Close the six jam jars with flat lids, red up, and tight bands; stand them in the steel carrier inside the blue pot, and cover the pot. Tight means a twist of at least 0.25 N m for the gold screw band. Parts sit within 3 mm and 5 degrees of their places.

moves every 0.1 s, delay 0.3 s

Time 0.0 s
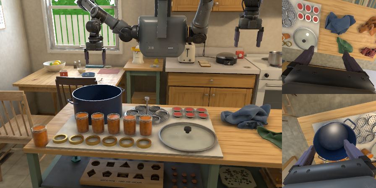C520 R428587625500600500600500490094e404498694 L629550562500600500600500491094e595484632

hold
R500498500 L500498500
R500494500e500494500 L500494500e500494500
R500487500e500487500 L500487500e499487500
R500482500e500481500 L500482500e500481500
R500477500e501479501 L500477500e502479501
R500476500e501478501 L500476500e503479501
R500477500e501479501 L500477500e502479501
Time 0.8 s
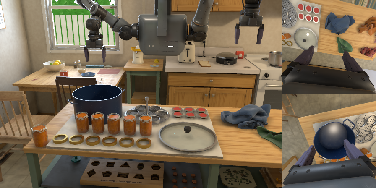C520 R428583625500600500600500490094e404495694 L629546562500600500600500491094e595481632

R500479500e500480500 L500479500e501480500
R500480500e500480500 L500480500e500480500
R500482500e500480499 L500482500e499480499
R500481500e500480499 L500481500e499480499
R500479500e500480500 L500479500e501480500
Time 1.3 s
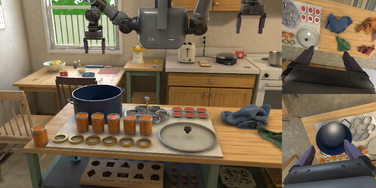C520 R428570625500600500600500490094e405484695 L629533562500600500600500490094e596470633

R500480500e500481500 L500480499e500480500
R500480500e500480500 L500480500e500480500
R500480500e500480500 L500480500e500480500
R500481500e500480499 L500481500e499480500
R500481500e500480499 L500481500e499480500
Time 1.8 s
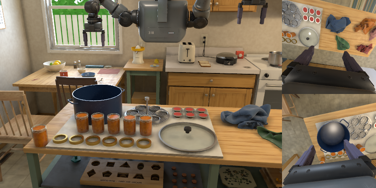C520 R428559625500600500600500490094e405472695 L629522562500600500600500491094e596458633

R500481500e499480499 L500481500e499480499
R500485500e498482498 L500485500e496481498
R500491500e498488498 L500491500e496487498
Re500495499
hold
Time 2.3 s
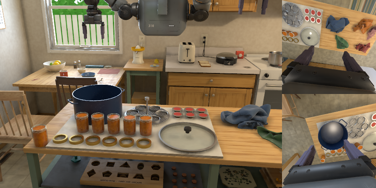C520 R428548625500600500600500490094e405461695 L629512562500600500600500491094e596447633

hold
hold
hold
B500499500
B501494500
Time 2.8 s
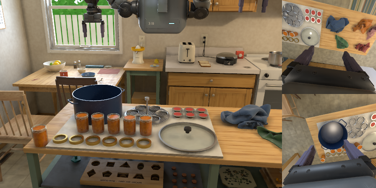C520 R428547625500600500600500491094e404458694 L629510562500600500600500491094e595444632

B503485499
B505474499
B507465499
B508457498
B509451498
B510445498
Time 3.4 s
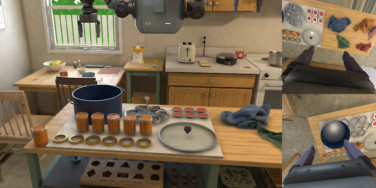C520 R420547625500600500600500490094e398458694 L620510561500600500600500490094e588444632

B511440497
L499500500 B512437497
B512435497
B512434498
B512435498
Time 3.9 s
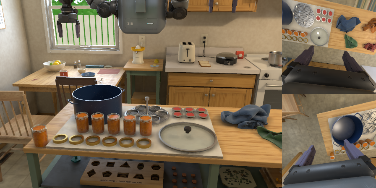C520 R389547623500600500599500489094e369458693 L589510558500600500599500489094e559444629

B512437497
B511442497
B510447498
B509453498
B508460498
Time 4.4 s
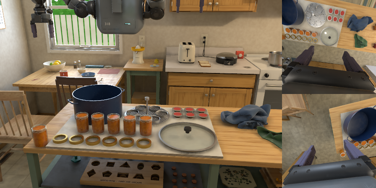C520 R351547622500600500599500488094e332458691 L550510554500600500599500488094e522444625

B506468499
B504477499
B502487499
hold
hold
